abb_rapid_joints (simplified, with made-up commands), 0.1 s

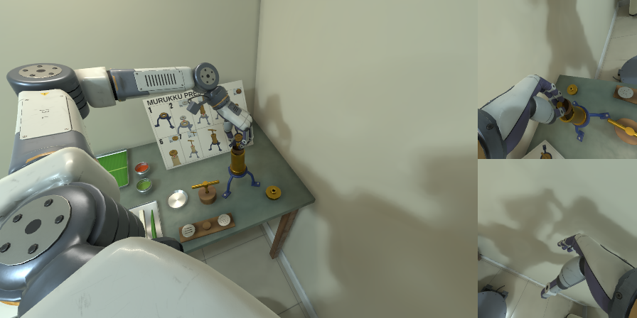R joints 10 138 49 138 -54 85 -84, 290 -200 516, 0 0 -100, 87 -50 0, 96, tips 15 -12 123, 21 106 124, 4 106 125, -13 107 122, -28 104 102. L joints 98 77 -107 98 123 -59 -62, 488 354 234, 0 -1 -100, -33 94 -1, 8, tips 15 -34 124, 24 -58 125, 6 -57 125, -10 -43 56, -22 -42 51. Torso joints 774. Base. Head 39 47. Camera 112 50 684, 53 42 -74, 62 -78 0
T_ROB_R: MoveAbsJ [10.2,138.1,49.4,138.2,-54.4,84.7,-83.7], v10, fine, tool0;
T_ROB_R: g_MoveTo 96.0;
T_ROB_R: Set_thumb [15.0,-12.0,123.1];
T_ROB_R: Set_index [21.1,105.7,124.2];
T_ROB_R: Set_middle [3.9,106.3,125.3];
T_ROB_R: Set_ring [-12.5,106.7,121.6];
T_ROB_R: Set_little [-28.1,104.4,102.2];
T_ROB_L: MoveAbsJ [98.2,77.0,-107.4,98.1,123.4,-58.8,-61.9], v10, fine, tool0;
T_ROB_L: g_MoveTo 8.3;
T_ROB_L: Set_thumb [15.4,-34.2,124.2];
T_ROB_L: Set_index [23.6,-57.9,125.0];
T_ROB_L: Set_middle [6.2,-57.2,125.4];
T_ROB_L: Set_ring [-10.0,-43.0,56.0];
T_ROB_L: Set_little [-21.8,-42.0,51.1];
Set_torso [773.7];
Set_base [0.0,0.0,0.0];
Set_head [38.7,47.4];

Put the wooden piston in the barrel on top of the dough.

T_ROB_R: MoveAbsJ [10.3,138.0,49.4,138.3,-54.4,84.8,-83.7], v10, fine, tool0;
T_ROB_R: Set_thumb [14.9,-12.0,123.1];
T_ROB_L: MoveAbsJ [97.0,76.0,-107.3,95.3,124.2,-58.8,-64.2], v150, fine, tool0;
T_ROB_L: g_MoveTo 0.0;
T_ROB_L: Set_thumb [15.4,-41.3,122.2];
T_ROB_L: Set_index [23.2,-54.9,124.0];
T_ROB_L: Set_middle [6.1,-52.9,123.3];
T_ROB_L: Set_ring [-10.3,-42.6,56.3];
T_ROB_L: Set_little [-21.4,-41.8,51.2];
Set_base [-0.1,0.0,0.0];
